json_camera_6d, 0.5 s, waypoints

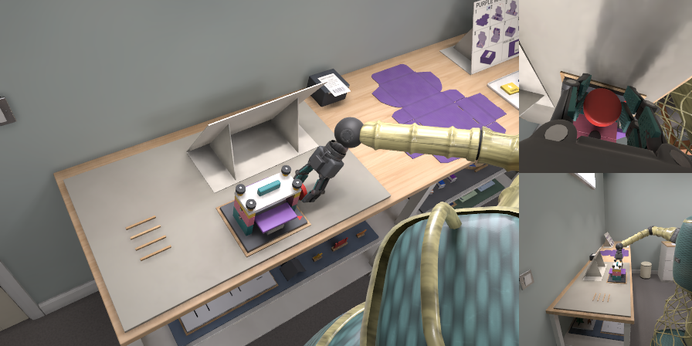R 137 51 1302, -51 71 48, 51 70 -50, 57. Base. Camera 1097, 10 -62 -78
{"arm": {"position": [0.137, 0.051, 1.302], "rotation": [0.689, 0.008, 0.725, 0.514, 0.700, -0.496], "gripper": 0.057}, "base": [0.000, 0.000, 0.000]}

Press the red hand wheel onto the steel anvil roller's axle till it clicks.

{"arm": {"position": [0.126, 0.055, 1.298], "rotation": [0.689, 0.009, 0.725, 0.514, 0.700, -0.496], "gripper": 0.048}, "base": [0.000, 0.000, 0.000]}
